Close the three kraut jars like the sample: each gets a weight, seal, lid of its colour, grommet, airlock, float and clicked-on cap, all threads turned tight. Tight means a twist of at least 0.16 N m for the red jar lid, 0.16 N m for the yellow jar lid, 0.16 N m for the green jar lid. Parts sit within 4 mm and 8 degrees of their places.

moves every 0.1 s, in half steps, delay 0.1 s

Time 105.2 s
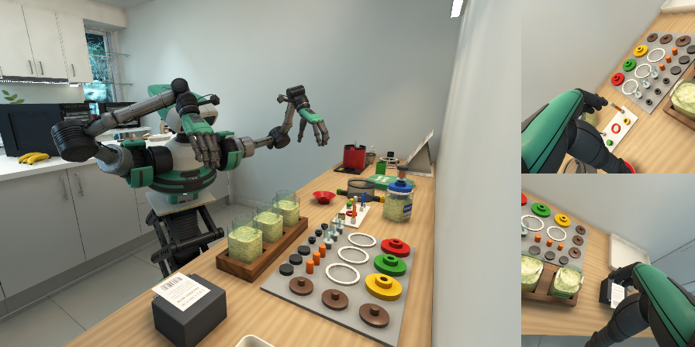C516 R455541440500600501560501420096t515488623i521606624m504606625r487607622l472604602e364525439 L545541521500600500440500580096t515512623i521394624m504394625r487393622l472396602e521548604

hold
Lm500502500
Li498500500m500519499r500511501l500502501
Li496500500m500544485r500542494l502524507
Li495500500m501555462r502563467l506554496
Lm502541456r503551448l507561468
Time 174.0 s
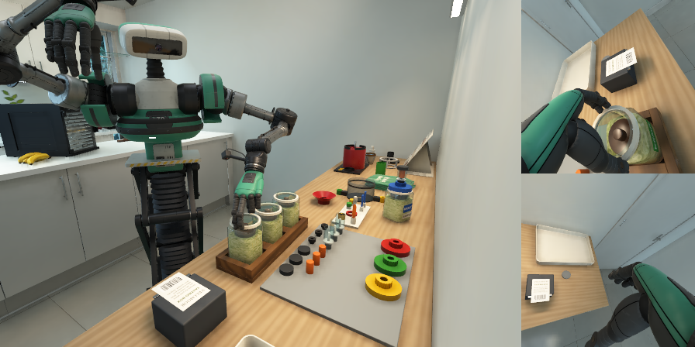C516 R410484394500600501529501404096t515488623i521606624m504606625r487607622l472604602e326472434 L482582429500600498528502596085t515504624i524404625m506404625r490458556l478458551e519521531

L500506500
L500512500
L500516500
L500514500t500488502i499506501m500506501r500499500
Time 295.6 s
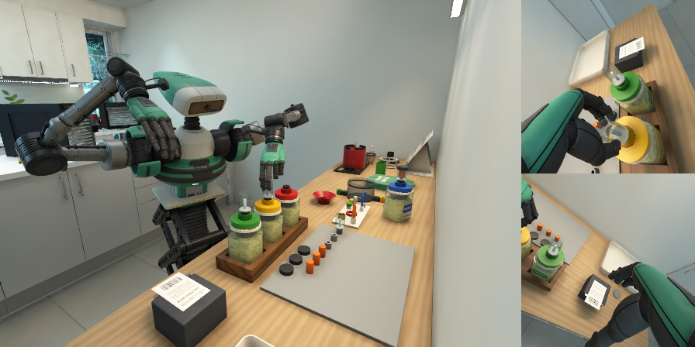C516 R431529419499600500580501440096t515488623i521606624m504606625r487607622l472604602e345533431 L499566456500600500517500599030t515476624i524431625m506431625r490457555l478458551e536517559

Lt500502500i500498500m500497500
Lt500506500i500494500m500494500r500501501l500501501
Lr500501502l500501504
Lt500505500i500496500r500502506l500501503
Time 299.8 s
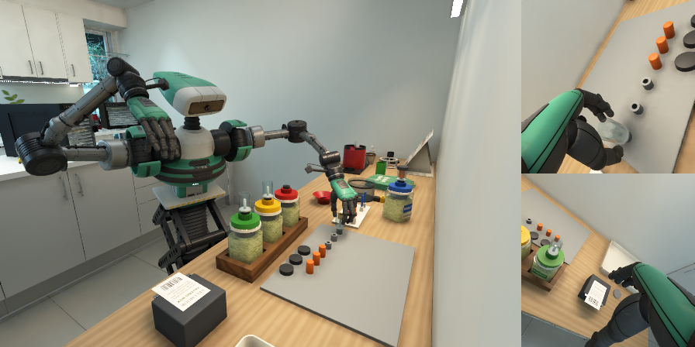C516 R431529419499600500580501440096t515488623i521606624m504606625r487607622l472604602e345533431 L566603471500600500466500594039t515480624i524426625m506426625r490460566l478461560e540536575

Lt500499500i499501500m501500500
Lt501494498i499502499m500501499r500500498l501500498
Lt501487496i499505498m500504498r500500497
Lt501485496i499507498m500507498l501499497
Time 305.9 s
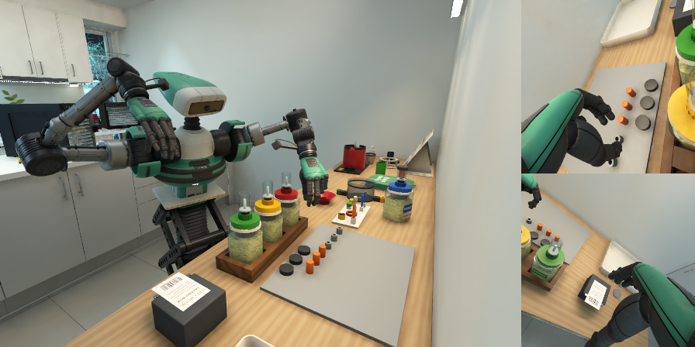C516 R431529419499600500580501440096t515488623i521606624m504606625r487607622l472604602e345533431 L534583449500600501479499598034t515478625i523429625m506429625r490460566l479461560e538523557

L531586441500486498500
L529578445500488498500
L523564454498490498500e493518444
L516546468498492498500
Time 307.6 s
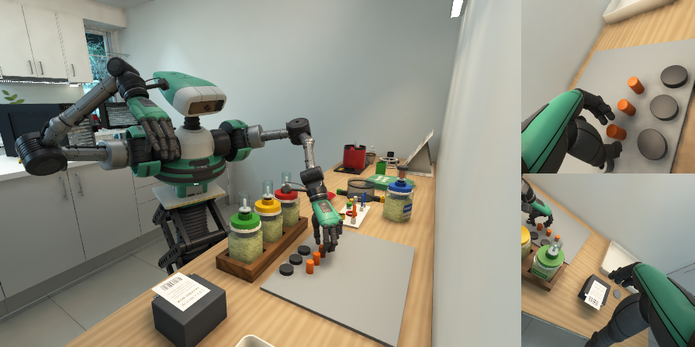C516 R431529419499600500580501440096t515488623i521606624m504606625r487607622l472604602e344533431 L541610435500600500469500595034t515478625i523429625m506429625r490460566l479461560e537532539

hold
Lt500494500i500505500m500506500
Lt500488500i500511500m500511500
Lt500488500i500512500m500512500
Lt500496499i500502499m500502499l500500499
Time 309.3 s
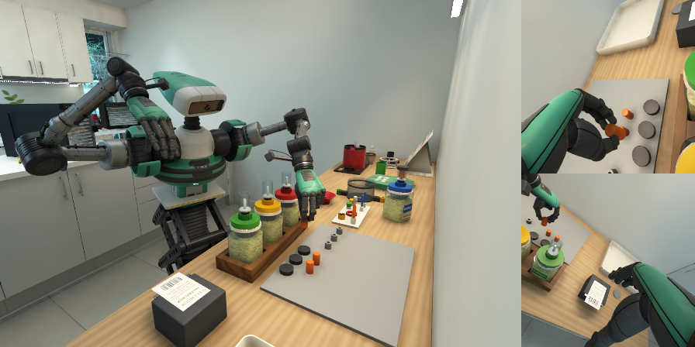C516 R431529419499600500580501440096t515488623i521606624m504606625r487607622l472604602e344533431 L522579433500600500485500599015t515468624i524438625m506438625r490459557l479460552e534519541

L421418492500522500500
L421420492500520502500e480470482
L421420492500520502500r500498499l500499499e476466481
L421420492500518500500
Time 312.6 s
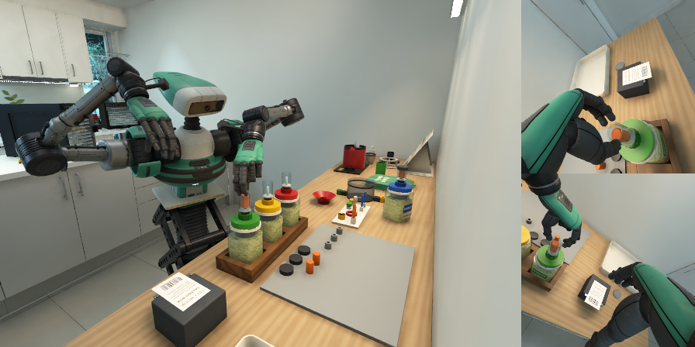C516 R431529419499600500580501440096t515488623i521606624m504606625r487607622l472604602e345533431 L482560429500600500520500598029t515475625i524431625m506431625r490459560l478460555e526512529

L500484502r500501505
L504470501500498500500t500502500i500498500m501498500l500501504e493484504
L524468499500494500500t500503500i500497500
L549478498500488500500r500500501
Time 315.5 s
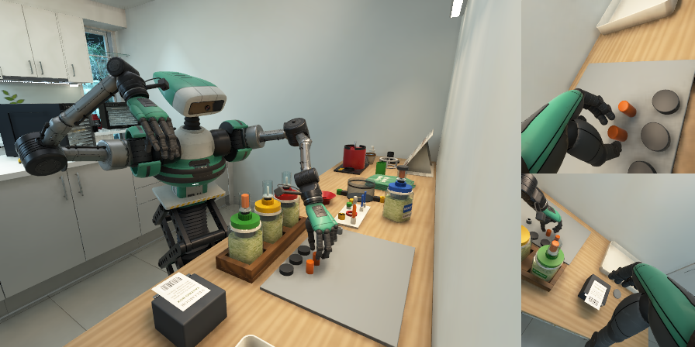C516 R431529419499600500580501440096t515488623i521606624m504606625r487607622l472604602e345533431 L534609425500600500472500596034t515477625i524429625m506429625r490460566l478461559e533532529

hold
hold
Lt500496500i500503500m500503500
Lt500490500i500509500m500509500
Lt500488500i500512500m500512500
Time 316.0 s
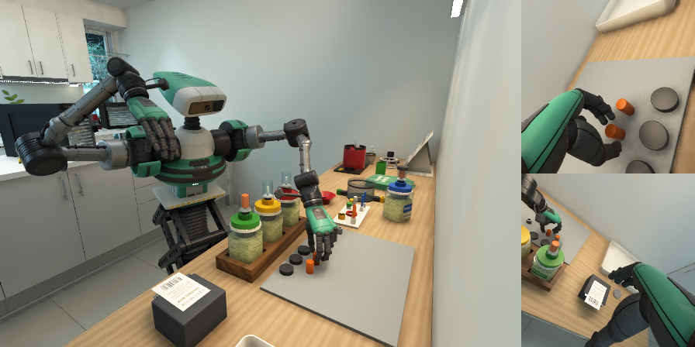C516 R431529419499600500580501440096t515488623i521606624m504606625r487607622l472604602e345533431 L534610425500600500471500596031t515476625i524430625m506430625r490460566l478461559e533532529

Lt501496499i500502499m500502499
Lt501492498i499503499m500503499r500500498l501499498
Lt501491497i499503499m500503498r500500497
L500496500l501499497
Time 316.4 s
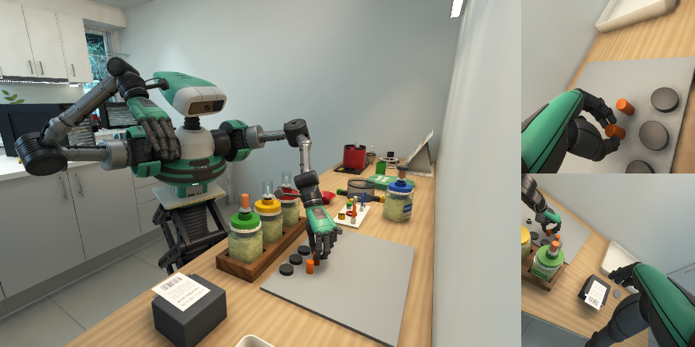C516 R431529419499600500580501440096t515488623i521606624m504606625r487607622l472604602e345533431 L534610425500600500471500596016t515467624i524436625m507436625r490460565l479461558e533532529

L500482500t500495499r500500497
L498464500t499497499i499503499r500500497l500500498
L491440506500504500500l500500498e501472514
L484420513500506500500m499503499r500500497l500500498e501458522
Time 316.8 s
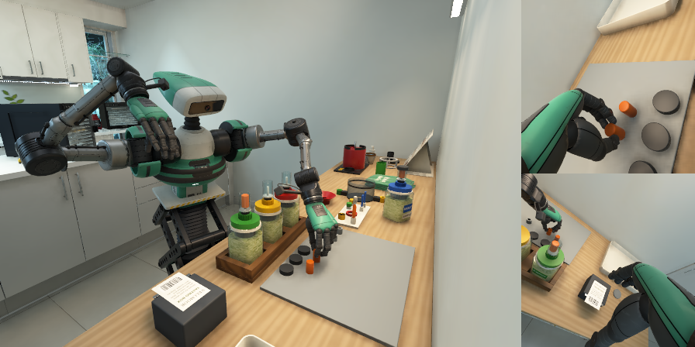C516 R431530419499600500580501440096t515488623i521606624m504606625r487607622l472604602e345533431 L534605425500600500472500596016t515468624i523437625m507437625r490460561l479460556e534529531

L471410526500512500500t500495499r500499498l500499498
L459412537500516500500
L453414540500518500500t501494498r500499499l500499499
L452416543502520502500t501493498r500499498l500499499
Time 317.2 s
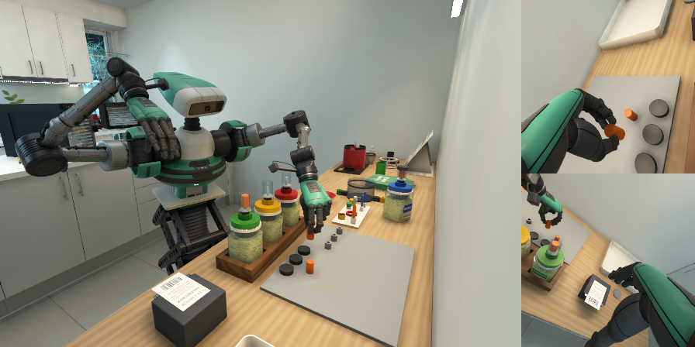C516 R431529419499600500580501440096t515488623i521606624m504606625r487607622l472604602e345533431 L527586431501600499481501598016t514468624i523438625m506437625r490459559l479459553e535522540

L452416543502520502500i500503499l500499498e501470543
L451416541500520502500r499499498
L451414541500520500500t500493498
L452416543502520500500
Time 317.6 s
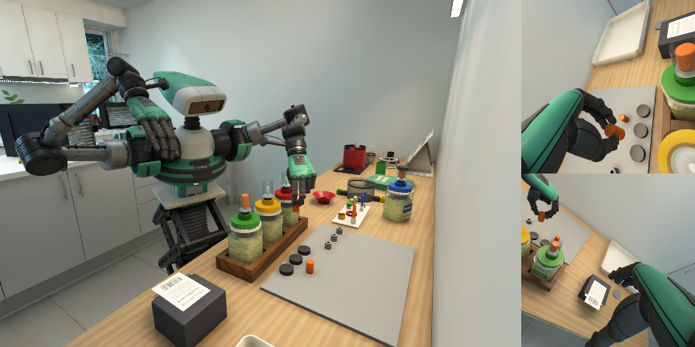C516 R431529419499600500580501440096t515488623i521606624m504606625r487607622l472604602e344533431 L517568440500600499495501600015t515468624i524438625m506437625r490458557l478458552e535516549

L452414543502518502500
L450422543502516502500e492476528
L450446545500518502500e494482528
L448472545500520502500
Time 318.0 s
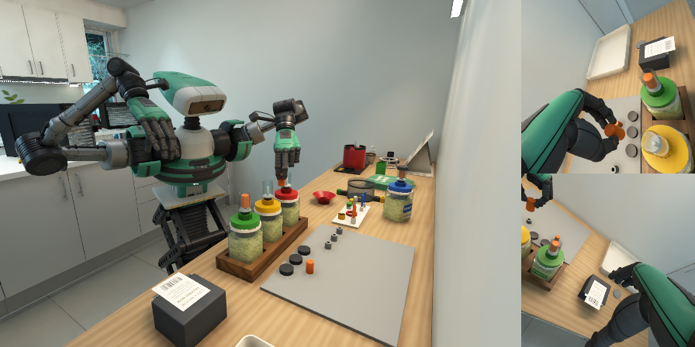C516 R431530419499600500580501440096t515488623i521606624m504606625r487607622l472604602e345533431 L507551449501600500508500600015t514467624i524438625m506437625r490458557l478458551e534512556

L458492535500514500500
L472504524502508500500
L486506511t500495499r500499499
Lt500497499i500502499m501502499r500499500
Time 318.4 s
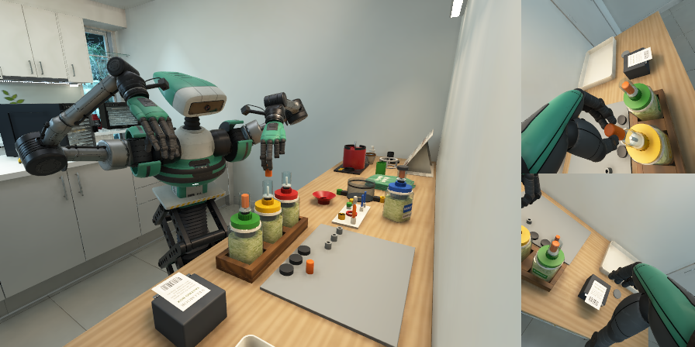C516 R431529419499600500580501440096t515488623i521606624m504606625r487607622l472604602e345533431 L499550456501600500517500599015t514467624i524438625m506437625r490458557l478458551e534513559

L500500500r500500501l501501501
Lt500496499
L500502502m500502500r500501501
L502514502
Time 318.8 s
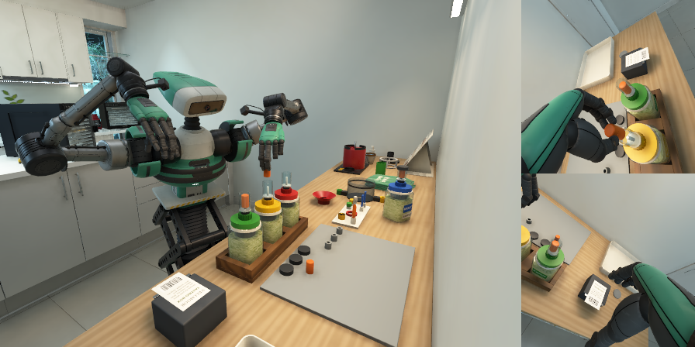C516 R431529419499600500580501440096t515488623i521606624m504606625r487607622l472604602e345533431 L499550456500600500517500599016t514468624i524438624m507437625r490458557l479459552e534513559

L504526501
L502530500
L500530500
L500528500
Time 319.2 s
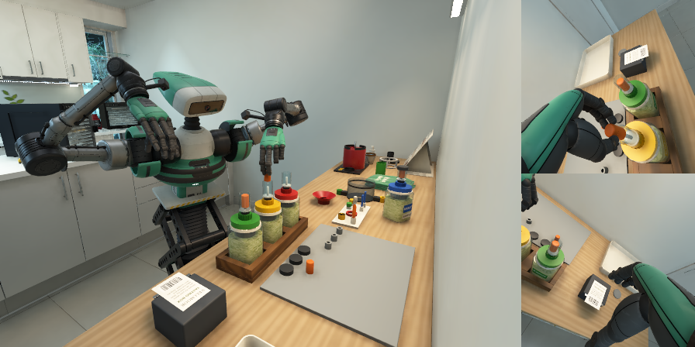C516 R431529419499600500580501440096t515488623i521606624m504606625r487607622l472604602e345533431 L500555456500600500517500599016t514468624i524438625m507437625r490458558l479459552e536515559

L500524500
L500514500
hold
L500500502
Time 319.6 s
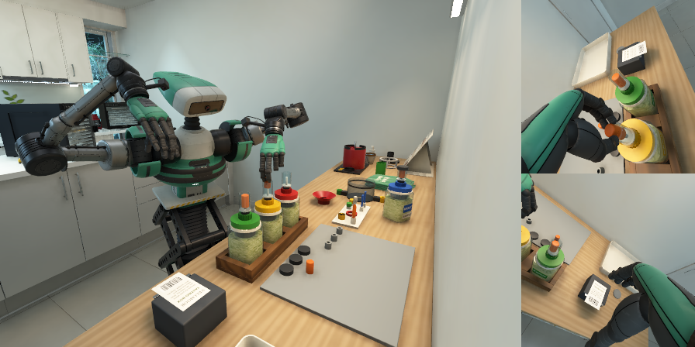C516 R431529419499600500580501440096t515488623i521606624m504606625r487607622l472604602e345533431 L500559456500600500517500599016t514468624i524438625m507437625r490458558l479459552e536516559

hold
Lt500497499
Lt500499500i500501500m500501500
Lt500501500i500499500m500499500
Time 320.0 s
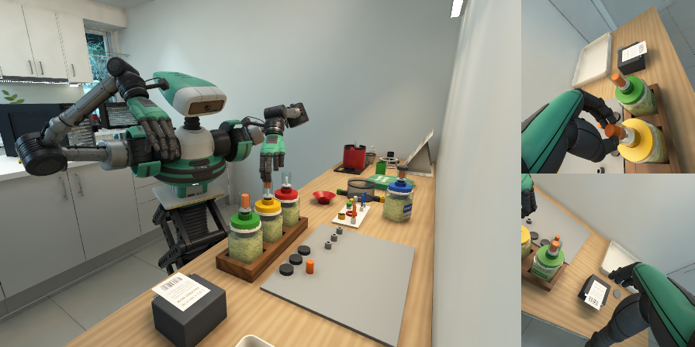C516 R431529419499600500580501440096t515488623i521606624m504606625r487607622l472604602e345533431 L500559457500600500517500599016t514468624i524438625m507437625r490458558l479459552e536516559

Lt500501500i500498500m500498500
Lt500502500i500497500m500497500
Lt500502500i500497500m500497500
Lt500503500m500496500
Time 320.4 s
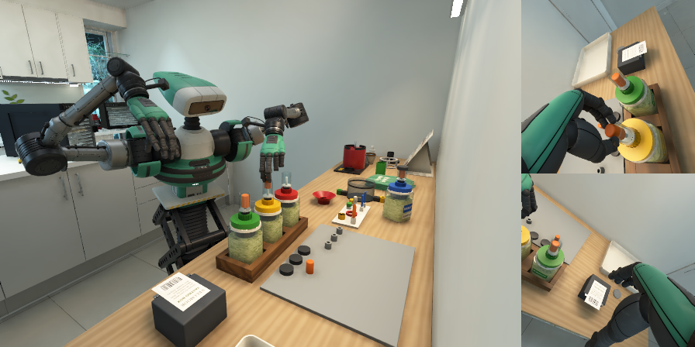C516 R431529419499600500580501440096t515488623i521606624m504606625r487607622l472604602e345533431 L500560457500600500517500599020t514470624i524435625m507435625r490458558l479459552e536516559

hold
hold
hold
L500496500i500501500
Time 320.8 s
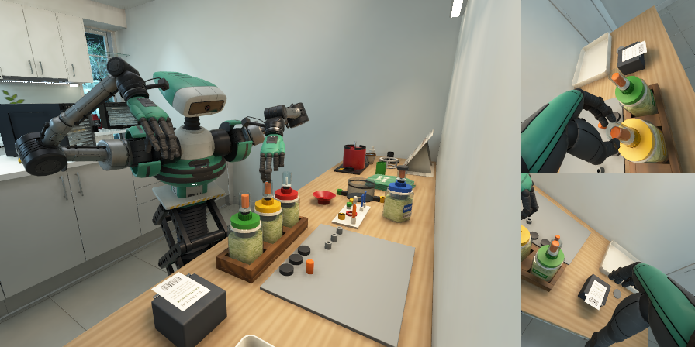C516 R431529419499600500580501440096t515488623i521606624m504606625r487607622l472604602e345533431 L500560457500600500517500599025t514473624i524434625m507432625r490458558l479459552e536516559

L500484500
L502470498t500503500i500498500m500498500r500500502l500501502e494486499
L512466479t501504500i500495500m500497500l501502503e493484485
L528474459500502500500t501504500r500503504l501503503e494490469
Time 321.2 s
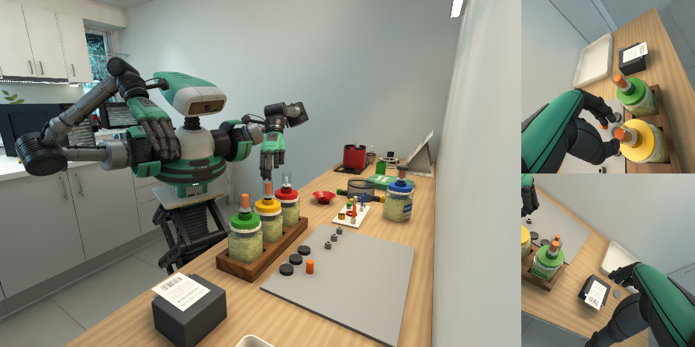C516 R431529419499600500580501440096t515488623i521606624m504606625r487607622l472604602e345533431 L500556456500600500517500599027t514474624i524433625m507431625r490458559l479460553e535514558

L539508443500504500500i500497501r500503504l501502503e499506457
L544544436500504500500l500500502e502518451
L544564438500504500500t500501500r500500502l500500502e502522451
L542574444
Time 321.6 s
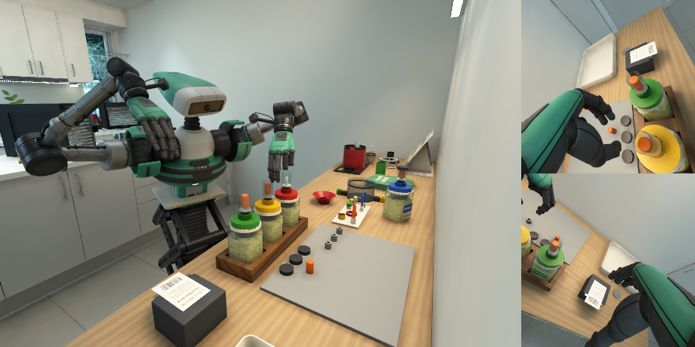C516 R431529419499600500580501440096t515488623i521606624m504606625r487607622l472604602e345533431 L508559443500600501520499598033t515477624i524429626m507429625r490461563l479462557e535517548

L538578447498502498500r500499501l500500502
L535580450498504498500r500499502
L535580450498504500500
L536582448498504500500l500499501e494540452
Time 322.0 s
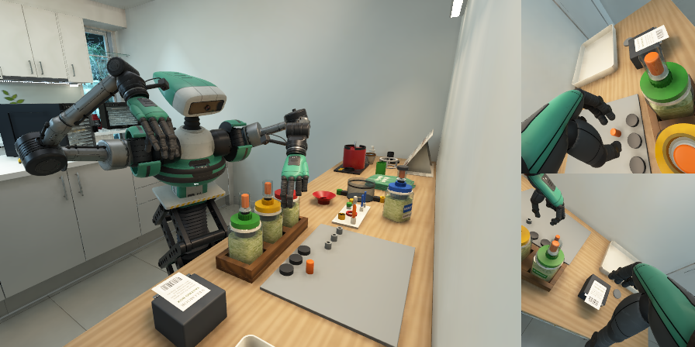C516 R431529419499600500580501440096t515488623i521606624m504606625r487607622l472604602e345533431 L516576432500600501522499597034t515477624i524429626m507429625r490460565l479462559e535525538

L536582448
L535578450500504498500
L533574454
L530564459498504498500
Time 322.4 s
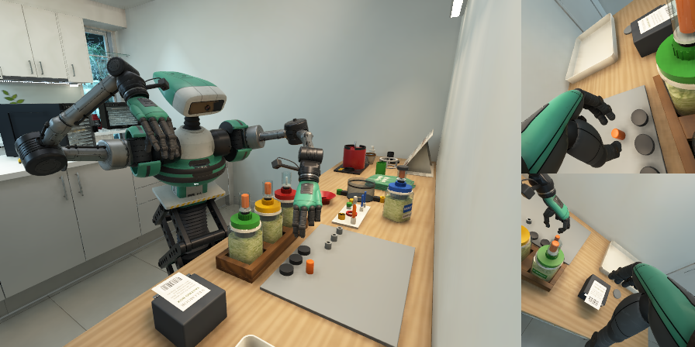C516 R431529419499600500580501440096t515488623i521606624m504606625r487607622l472604602e345533431 L524593421500600501525499597034t515477624i524429626m507429625r490460566l478461560e532535526

L521548471
L512530481
L506512491
L502502498500500500500
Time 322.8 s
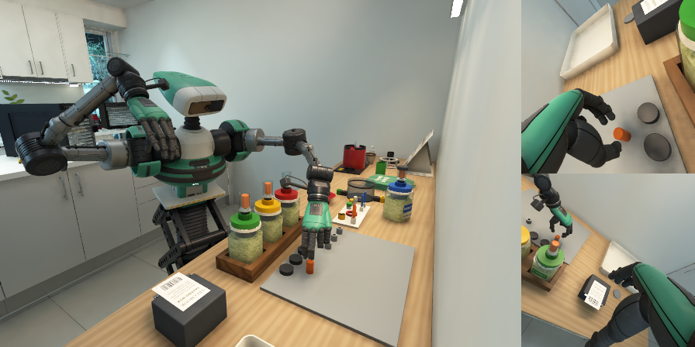C516 R431529419499600500580501440096t515488623i521606624m504606625r487607622l472604602e345533431 L528603415500600500526500596034t515477624i524429626m507429625r490460566l478461560e530541521

hold
hold
L500510500
L500520500
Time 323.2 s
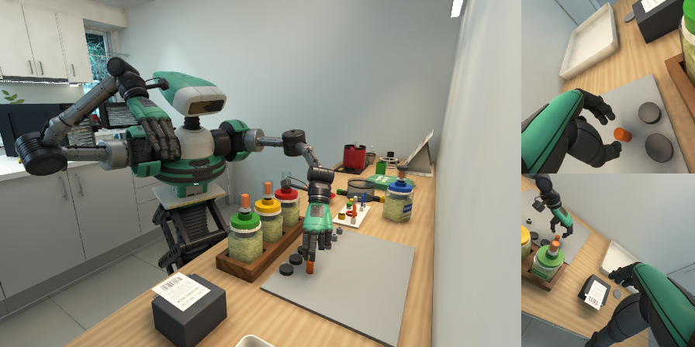C516 R431529419499600500580501440096t515488623i521606624m504606625r487607622l472604602e345533431 L528603415500600500527500596034t515477624i524429626m507429625r490460566l478461560e530542521

L500524500e499506496
L500522500e499504496
L500520500
L500516500
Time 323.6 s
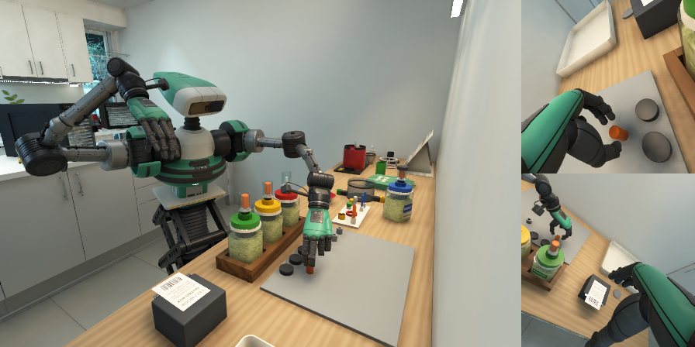C516 R431530419499600500580501440096t515488623i521606624m504606625r487607622l472604602e345533431 L528608415500600500527500596034t515477624i524429626m507429625r490460566l478461560e530544520

L500510500
hold
hold
Lt500498500i500504500m500503500
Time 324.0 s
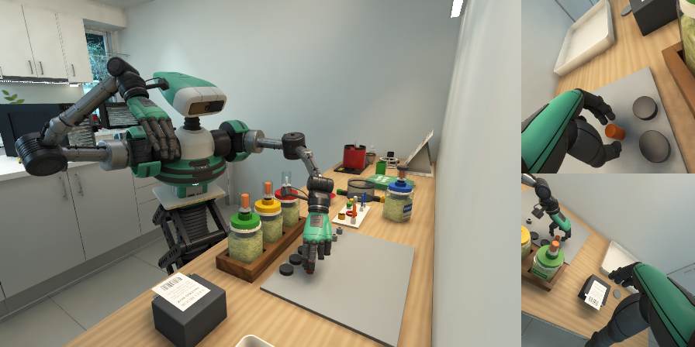C516 R431529419499600500580501440096t515488623i521606624m504606625r487607622l472604602e345533431 L528610415500600500527500596034t515477624i524429626m507429625r490460566l478461560e529544520

Lt500493500i500509500m500508500
Lt500489500i500512500m500512500
Lt500489500i500506500m500507500
Lt500497501i499505500m500505500
